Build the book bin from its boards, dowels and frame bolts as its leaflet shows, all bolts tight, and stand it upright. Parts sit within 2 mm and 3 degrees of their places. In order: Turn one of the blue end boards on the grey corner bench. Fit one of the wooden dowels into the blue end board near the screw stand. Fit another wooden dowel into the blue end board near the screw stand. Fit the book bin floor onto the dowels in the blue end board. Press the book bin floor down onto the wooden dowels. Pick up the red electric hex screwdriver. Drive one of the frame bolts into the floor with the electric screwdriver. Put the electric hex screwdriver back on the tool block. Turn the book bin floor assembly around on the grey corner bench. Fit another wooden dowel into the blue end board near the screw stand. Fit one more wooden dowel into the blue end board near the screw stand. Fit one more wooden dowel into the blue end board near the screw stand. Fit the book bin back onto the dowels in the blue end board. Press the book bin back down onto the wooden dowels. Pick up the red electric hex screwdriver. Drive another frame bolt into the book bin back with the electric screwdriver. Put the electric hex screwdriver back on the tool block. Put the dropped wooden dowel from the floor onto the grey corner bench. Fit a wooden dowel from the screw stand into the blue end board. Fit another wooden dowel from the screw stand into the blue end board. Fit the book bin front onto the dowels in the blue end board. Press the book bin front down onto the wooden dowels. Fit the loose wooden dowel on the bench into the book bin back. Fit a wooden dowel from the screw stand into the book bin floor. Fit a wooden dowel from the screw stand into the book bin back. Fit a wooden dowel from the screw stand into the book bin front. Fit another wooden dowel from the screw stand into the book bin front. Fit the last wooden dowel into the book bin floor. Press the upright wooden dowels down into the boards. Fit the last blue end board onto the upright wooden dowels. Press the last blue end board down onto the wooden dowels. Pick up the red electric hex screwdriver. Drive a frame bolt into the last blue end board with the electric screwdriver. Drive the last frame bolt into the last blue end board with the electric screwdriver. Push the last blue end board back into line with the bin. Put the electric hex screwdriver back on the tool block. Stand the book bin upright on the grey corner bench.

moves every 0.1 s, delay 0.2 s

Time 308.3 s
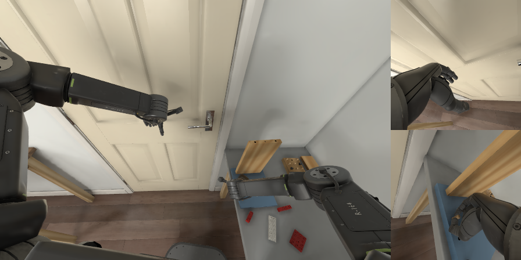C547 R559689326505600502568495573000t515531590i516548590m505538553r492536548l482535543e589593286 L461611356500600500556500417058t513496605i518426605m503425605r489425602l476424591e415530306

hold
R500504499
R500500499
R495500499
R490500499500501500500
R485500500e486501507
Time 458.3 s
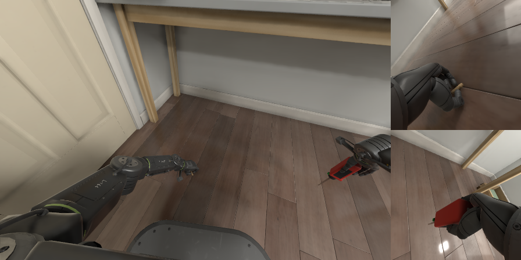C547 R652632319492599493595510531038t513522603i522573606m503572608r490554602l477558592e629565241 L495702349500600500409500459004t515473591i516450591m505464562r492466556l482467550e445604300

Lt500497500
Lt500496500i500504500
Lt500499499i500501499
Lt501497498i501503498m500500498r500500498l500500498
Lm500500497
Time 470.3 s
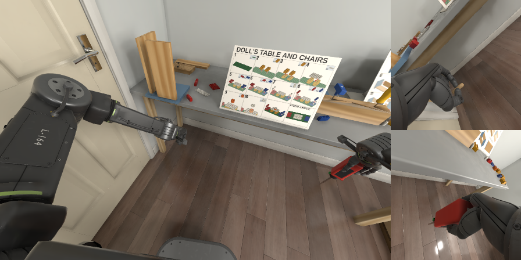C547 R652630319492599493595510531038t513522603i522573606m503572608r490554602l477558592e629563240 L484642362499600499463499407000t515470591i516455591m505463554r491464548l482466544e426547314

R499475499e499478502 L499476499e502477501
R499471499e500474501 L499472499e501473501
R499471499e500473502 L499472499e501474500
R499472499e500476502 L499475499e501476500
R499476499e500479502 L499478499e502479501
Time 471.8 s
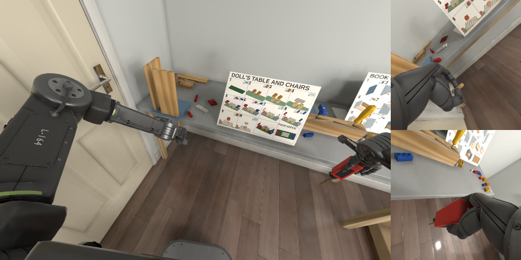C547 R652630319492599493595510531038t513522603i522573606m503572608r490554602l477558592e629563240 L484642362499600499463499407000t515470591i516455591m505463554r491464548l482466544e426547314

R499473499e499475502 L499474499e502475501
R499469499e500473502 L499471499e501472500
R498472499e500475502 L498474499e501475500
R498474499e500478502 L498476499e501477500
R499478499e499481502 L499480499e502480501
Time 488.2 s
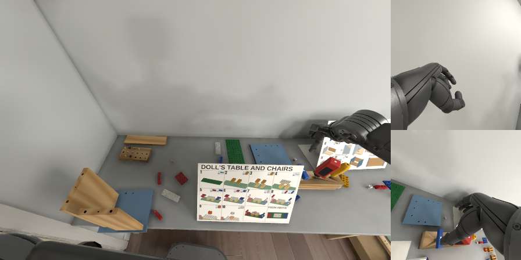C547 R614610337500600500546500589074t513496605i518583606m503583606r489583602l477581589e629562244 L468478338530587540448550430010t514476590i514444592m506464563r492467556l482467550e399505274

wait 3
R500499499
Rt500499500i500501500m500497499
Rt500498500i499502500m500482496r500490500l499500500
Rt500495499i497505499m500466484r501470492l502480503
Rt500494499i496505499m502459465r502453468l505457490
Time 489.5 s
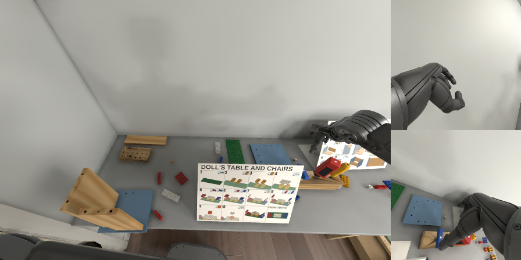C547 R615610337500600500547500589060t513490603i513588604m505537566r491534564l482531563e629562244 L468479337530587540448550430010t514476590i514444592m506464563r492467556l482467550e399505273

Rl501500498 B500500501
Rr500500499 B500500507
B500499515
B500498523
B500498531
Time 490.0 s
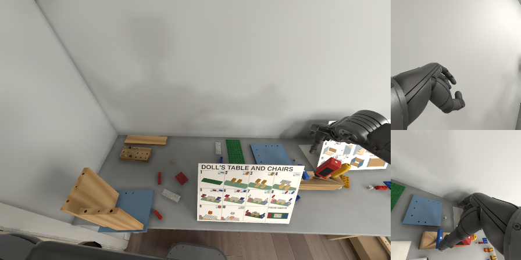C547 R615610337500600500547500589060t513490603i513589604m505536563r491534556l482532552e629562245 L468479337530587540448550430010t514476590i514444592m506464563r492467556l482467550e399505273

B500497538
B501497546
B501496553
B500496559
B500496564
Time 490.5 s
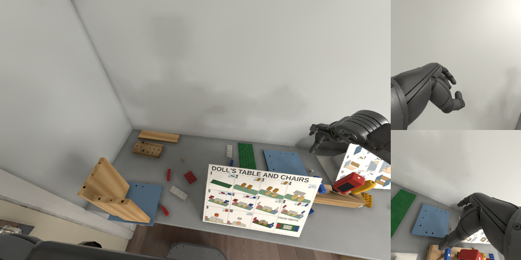C547 R615610337500600500546500589060t513490603i513589604m505536563r492534556l483532551e629562244 L468478337530587540448550430010t514476590i514444592m506464563r492467556l482467550e399505274

B501495569
B501495573
B501495576
B501495579
B501494581
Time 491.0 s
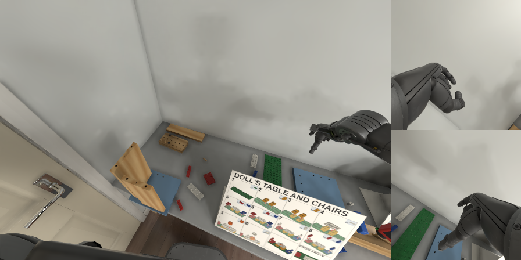C547 R615610337500600500546500589060t513490603i513589604m505536563r492534556l483532551e629562244 L468478337530587540448550430010t514476590i514444592m506464563r492467556l482467550e399505274

B500494582
B500494583
B501495582
B501495580
L499500500 B501495577
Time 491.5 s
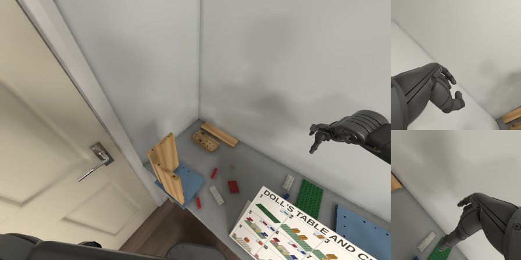C547 R615610337500600500547500589060t513490603i513589604m505536563r492534556l483532551e629562244 L468479337530587540448550430010t514476590i514444592m506464563r492467556l482467550e399505273

B501495574
B501495570
B500495566
B500496561
B500496555
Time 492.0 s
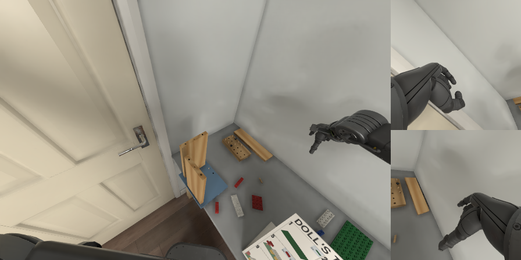C547 R615610337500600500547500589060t513490603i513589604m505536563r492534556l483532551e629562244 L468479337530587540448550430010t514476590i514444592m506464563r492467556l482467550e399505273

B501497548
B501497540
B500498533
B500498526
B500499517
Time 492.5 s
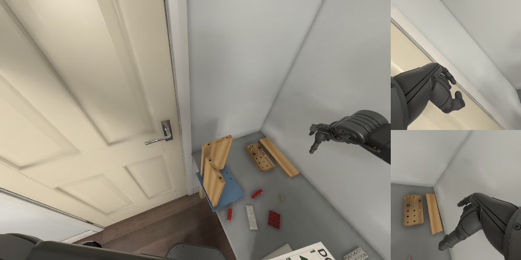C547 R615610337500600500547500589060t513490603i513589604m505536563r492534556l483532551e629562244 L468479337530587540448550431010t514476590i514444592m506464563r492467556l482467550e399505274

B500499509
hold
hold
hold
hold
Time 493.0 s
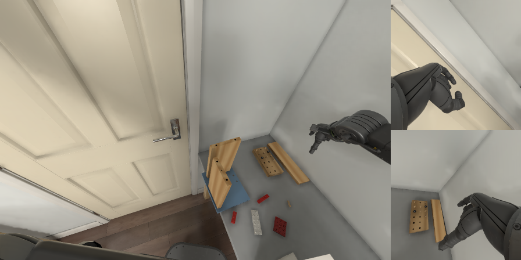C547 R615610337500600500547500589060t513490603i513589604m505536563r492534556l483532551e629562244 L468479337530587540448550430010t514476590i514444592m506464563r492467556l482467550e399505274

hold
hold
R499502499e500504501 L499503498e500503501
R499509499e500511501 L499510498e500510501
R500519499e500519501 L499519499e500519501
R500527499e500525501 L499527499e499526501
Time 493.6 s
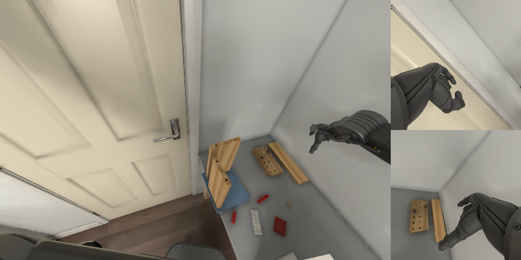C547 R615610337500600500546500589060t513490603i513589604m505536563r492534556l483532551e629562244 L468479337530587540448550430010t514476590i514444592m506464563r492467556l482467550e399505274

R500530499e500527501 L499530499e498528501
R499527499e500526501 L500528499e499527501
R499525499e500526501 L499526498e500525501
R499522499e500525501 L499523498e502524501
R499516499e500523501 L499517498e504520501
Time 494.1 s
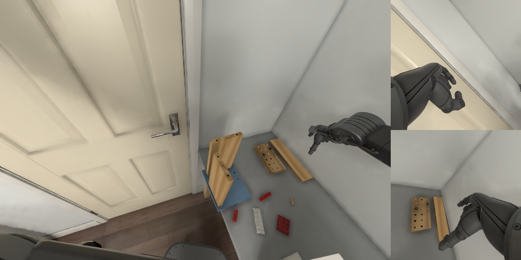C547 R615612337500600500547500589060t513490603i513589604m505536563r492534556l483532551e629563244 L468480337530587540448550430010t514476590i514444592m506464563r492467556l482467550e398506273

R500508499
hold
hold
hold
hold
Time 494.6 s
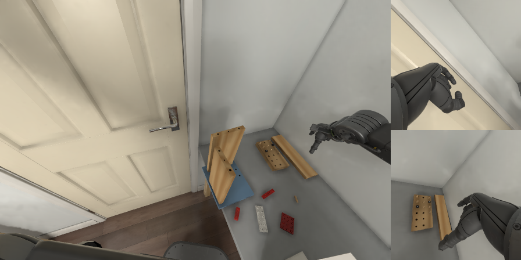C547 R615610337500600500546500589060t513490603i513589604m505536563r492534556l483532551e629562244 L468479337530587540448550430010t514476590i514444592m506464563r492467556l482467550e399505274

hold
hold
hold
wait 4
R499505502t500508501i500491500l500501499 L498521497499499501500
R500511505t500512497i500484492 L498543496497498502500
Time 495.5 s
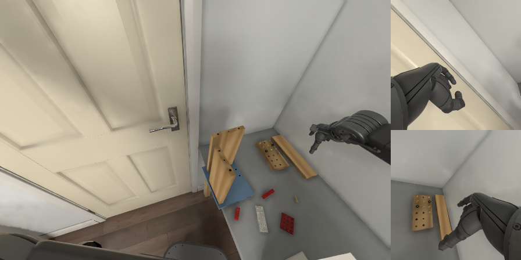C547 R615610337500600500546500589060t513490603i513589604m505536563r492534556l483532551e629562244 L468479337530587540448550430010t514476590i514444592m506464563r492467556l482467550e399505274

R500516507t500515491i500484489 L497559496496498502500
R500517508t500512487i500488488 L496563496495497502500e478526494
R500517508t500510489i501490493 L496564495495497503500e479525493
R500517508t500511494i501490498 L497564494495497503500e481525493
R501516507t501511498i501490500 L497564494495498503500e483525495
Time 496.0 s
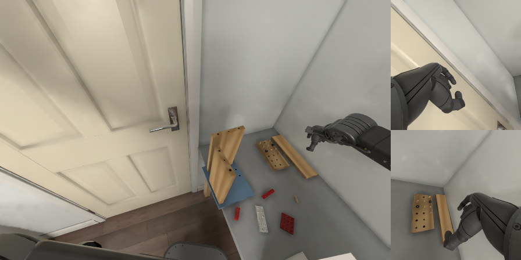C547 R615615340500600500546501589033t513507595i513569593m505536563r492534556l482533550e628564246 L467499336526589537450546427010t514476590i514444592m506464563r492467556l482467550e392513272

R500517508t501511499i500495500 L497564494494498503500
R500517508t501508500i501495500 L497563495494498503500
R500517508t500499500i501497499m500500499 L497563495495497503500
R500517508t500504498i502490496m500500498r500500498l500500498 L497563495495497503500
R501516507t500498500i500499500m500501500r500499500l500500499 L497564494495497502500
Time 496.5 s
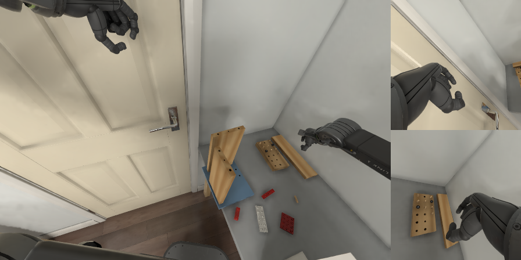C547 R615622343500600499546501589014t514521591i514558592m505536563r492534556l482533550e627568250 L466525335522592532451539422010t514476590i514444592m506464563r492467556l482467550e384524270

R501516507t500502500m500500501r500500501l499500500 L497564494495498502500e493521497
R501517507t501503499i500498500m500500501r500500501l500500501 L497564495495498503500
R501517508t501512496i502489495m500500497r500500498l500501498 L497563495495498503500
R500517508t500501500i500499500m500500499r500500499l501500500 L497563495495497503500
R500517508i499505502m500500501r500500501 L497563495495497503500
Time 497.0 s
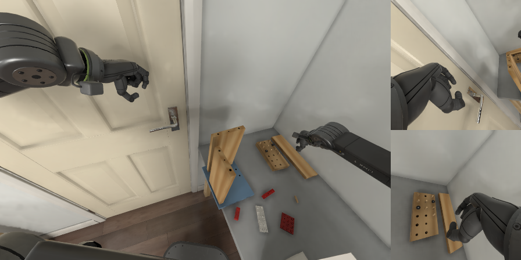C547 R616631347500600500546500589008t514524590i515553591m505537562r492534556l482533550e625572254 L465555333516595526453530417010t514476590i514444592m506464563r492467556l482467550e380535269

R500517508m500500502r500500501l500500501 L497563494495497503500
R501516508l500500501 L497564494495497503500e501512507
R501516508 L498564494495497503500e502513510
R501517507 L498564495496498503500
R501517507 L498563495496498502500
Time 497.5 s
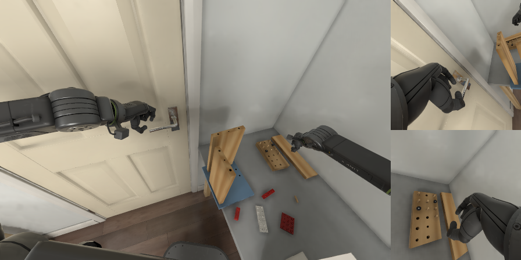C547 R616638351500600500546500589009t514524590i515555592m505537562r492533555l482533550e622575258 L464584331511598519456522413010t514476590i514444592m506464563r492467556l482467550e379543270

R500517508 L497563495496497502500
R501516508 L497564495495497502500e508521518
R500517508 L497564495495497503500e509521520
R501517507 L497564495495497503500
R500517508 L497563495496497503500
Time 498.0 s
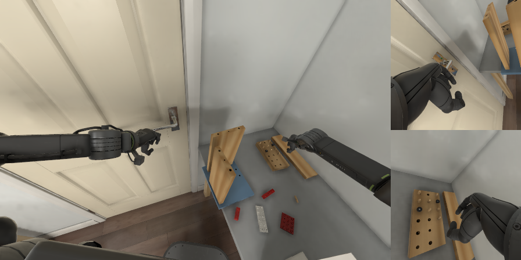C547 R617646355500600499546501589010t514524590i515555592m505537562r492533555l482533550e618579262 L463612329507599512459514410010t514476590i514444592m506464563r492467556l482467550e381549276

R501516508 L497563494496497503500
R501517508 L497563494496497502500
R501517507 L497564495496497502500
R501517507 L497564495496498502500
R500515507 L498560495496498503500
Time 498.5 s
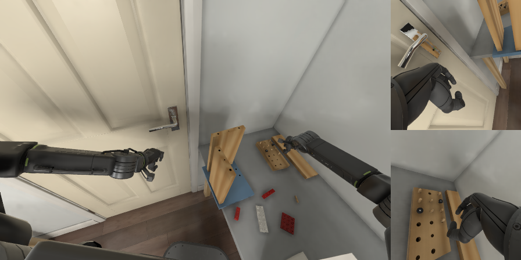C547 R617653359500600499546501589010t514524590i515555592m505537562r492533555l482533550e614583267 L461640327503600506462506408010t514476590i514444592m506464563r492467556l482467550e386559284

R500510505 L498541496497498502500
L499520497
hold
hold
hold
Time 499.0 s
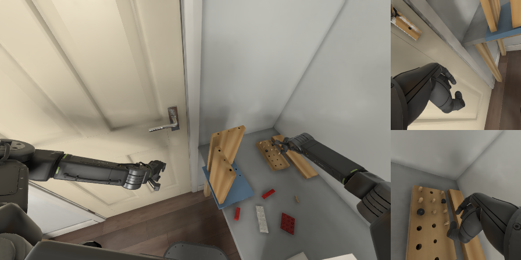C547 R617659361500600500546500589010t514524590i515555592m505537562r492533555l482533550e610586270 L460659325500600501465501406010t514476590i514444592m506464563r492467556l482467550e392570289

L500500500
hold
R500499500
hold
hold
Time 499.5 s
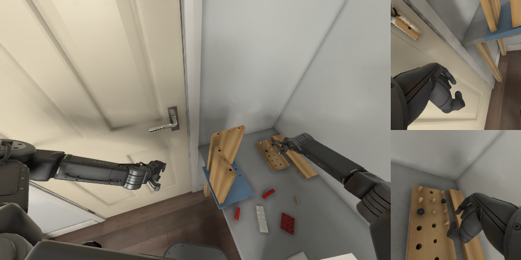C547 R617659361500600500546500589010t514524590i515555592m505537562r492533555l482533550e610586270 L460659325500600501465501406010t514476590i514444592m506464563r492467556l482467550e392571289

hold
R500511498
R500521497
R500524497
R500519498501499499500
R500514498
R500510499
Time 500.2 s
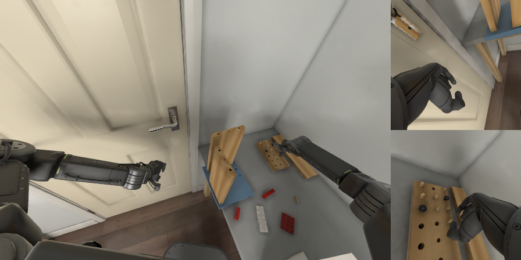C547 R617664361500600500546500589010t514524590i515555592m505537562r492533555l482533550e608588272 L460659325500600501465501406010t514476590i514444592m506464563r492467556l482467550e392571289

R500505499
hold
hold
hold
Rt500505500i500495500
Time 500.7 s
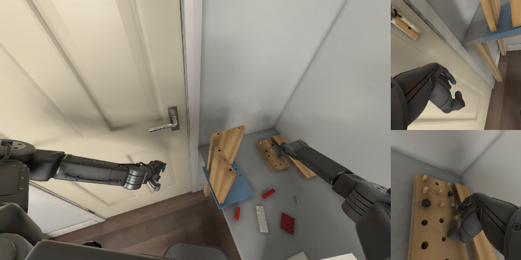C547 R618668361501600500546499589010t514524590i515555592m505537562r492533555l482533550e605590273 L460659325500600501465501406010t514476590i514444592m506464563r492467556l482467550e392571289

hold
Ri501495500
Ri501495500
Ri501495500
Rt500501500i500495500
Rt500503500i500495500
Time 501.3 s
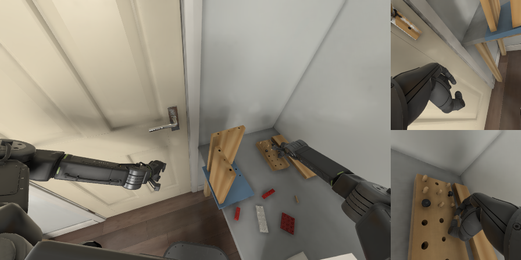C547 R618668361501600500546499589002t514528590i516549592m505537562r492533555l482533550e605590273 L460659325500600501465501406010t514476590i514444592m506464563r492467556l482467550e392571289

Rt501500499i500499499
Rt501503498i501497497m500500499r500501499l500500499
Rt501506496i501494495m500500497r500500497l500500498
Rt501507497l501500498
Rt501507497i502493497m500500497l501500498
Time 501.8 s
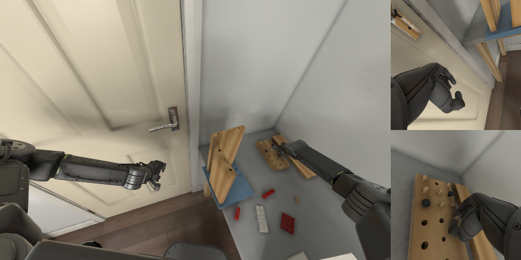C547 R618668361501600500546499589000t515529590i516546591m505537562r492534555l482533550e605590273 L460659325500600501465501406010t514476590i514444592m506464563r492467556l482467550e392571289

Rm500500497r500500498l501501498
Ri501493497r500500498
Rm500500497r500500498l500500498
Rr500500498l500500498
hold
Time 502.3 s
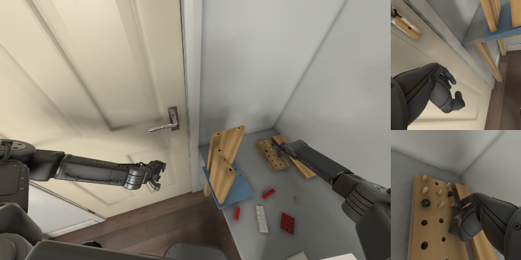C547 R618668361501600500546499589000t514530590i517546592m506537557r492534551l483534547e605590273 L460659325500600501465501406010t514476590i514444592m506464563r492467556l482467550e392571289

Rm500500498r500500498l500500498
R499499498
hold
Ri502493495m500501498r500501499l500501499
hold
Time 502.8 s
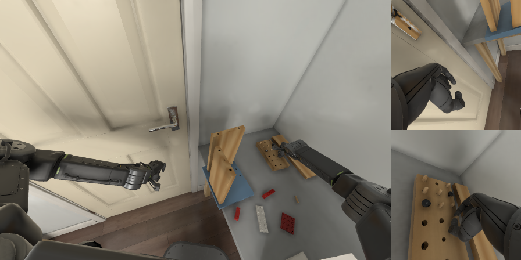C547 R618668361501600500546499589000t515530590i516546592m506537554r492533549l482533544e605590272 L460659325500600501465501406010t514476590i514444592m506464563r492467556l482467550e392571289

hold
R500496499t501505498i500493496r499501499l500501499
R499493499i499494497
R499490499t500504499i499495497
R500489498t501503499r500501499
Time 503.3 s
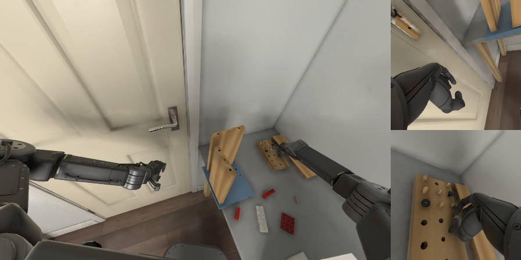C547 R618668361501600500546499589000t515530590i517546592m506538553r492535548l482535543e606590272 L460659325500600501465501406010t514476590i514444592m506464563r492467556l482467550e392571289

R500487498r500501500
R499486499i501496498
R500482499t500503499m500500501l500500501
R500480499
R499484499500500501500r500500501
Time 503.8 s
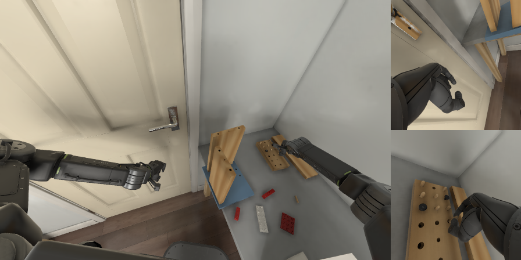C547 R618663361501600500546499589000t515529590i516546592m506538553r491536547l482535542e608588271 L460659325500600501465501406010t514476590i514444592m506464563r492467556l482467550e392571289

Rm500500501
hold
R500499499
Rl501499501
hold
hold
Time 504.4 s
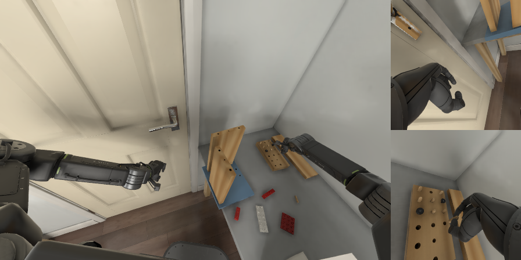C547 R618658361500600500546500589000t515529590i516546592m506538554r491536548l482535544e611586270 L460659325500600501465501406010t514476590i514444592m506464563r492467556l482467550e392571289

R499499499e499494504
Re500487508
Re501481511
Re501478513
Re500477514
Re498477515
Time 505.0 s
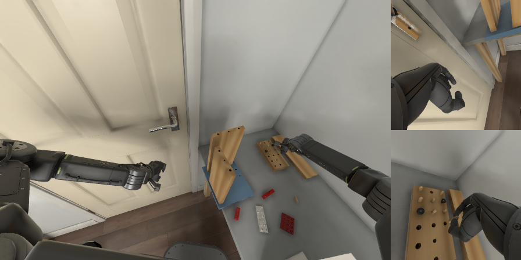C547 R617659361500600501546499589000t514529590i516546592m506538554r491536548l482534544e611583272 L460660325500600501465501406010t514476590i514444592m506464563r492467556l482467550e392571289

Re496478516
Re494478517
Re492479518
Re490479518
Re488480519
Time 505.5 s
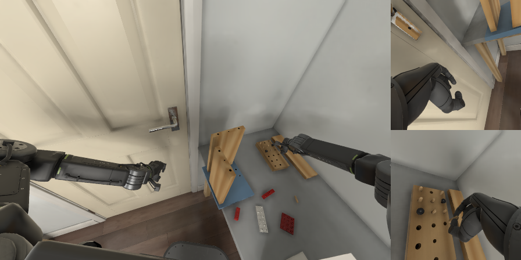C547 R617659361500600501546499589000t514529590i516546592m506538554r491536548l482534544e611573277 L460660325500600501465501406010t514476590i514444592m506464563r492467556l482467550e392571289

Re488484517
hold
hold
hold
hold
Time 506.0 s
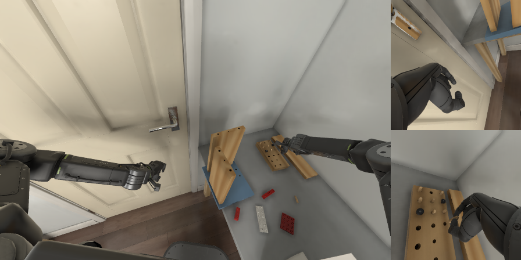C547 R618659361500600501546499589000t514529590i516546592m506538554r491536548l482534544e607565284 L460659325500600501465501406010t514476590i514444592m506464563r492467556l482467550e392571289

R479501490499500500500e506503494
R458501484e512506485
R443499479e514512482
R440497479501500499500
R439498479
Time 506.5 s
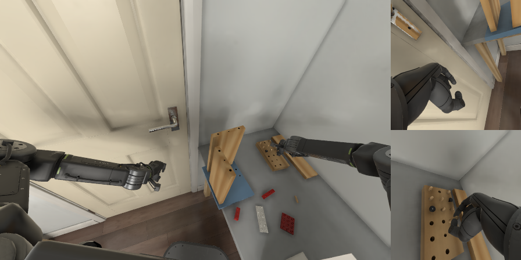C547 R609659358500600499546501589000t514529590i516546592m506538554r491536548l482534544e609565282 L460659325500600501465501406010t514476590i514444592m506464563r492467556l482467550e392571289

R439501479
R439504479
R439506479
R439508479
R439509478499500501500
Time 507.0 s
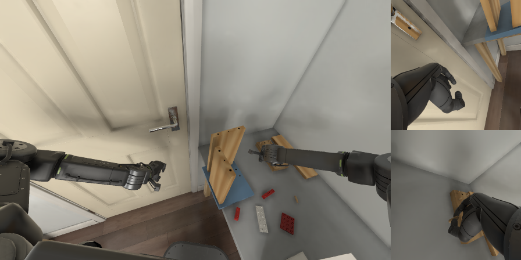C547 R583660349501600500546499589000t514529590i516546592m506538554r491536548l482534544e610569280 L460660325500600501465501406010t514476590i514444592m506464563r492467556l482467550e393571289

R440510478e474512519
R443510479e470511521
R460507485
L500499499
hold
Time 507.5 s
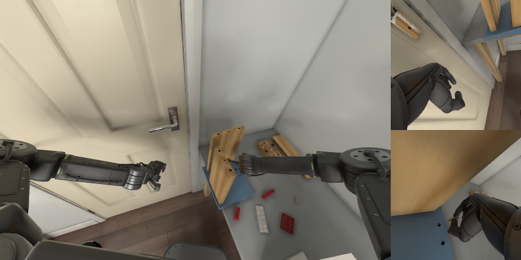C547 R557664340500600500546500589000t514529590i516546592m506538554r491536548l482534544e600575287 L460660325500600501465501406010t514476590i514444592m506464563r492467556l482467550e393571289

R500500498500500500500
hold
hold
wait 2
R501499500
hold
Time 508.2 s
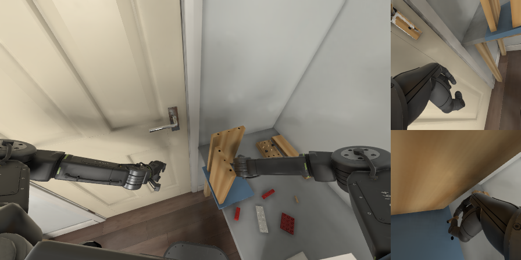C547 R554665339500600500546500589000t514529590i516546592m506538554r491536548l482534544e597576289 L460659325500600501465501406010t514476590i514444592m506464563r492467556l482467550e393571289

hold
hold
R501502499502500500500
R502505499503500500500
R502506499503500500500
R501505500
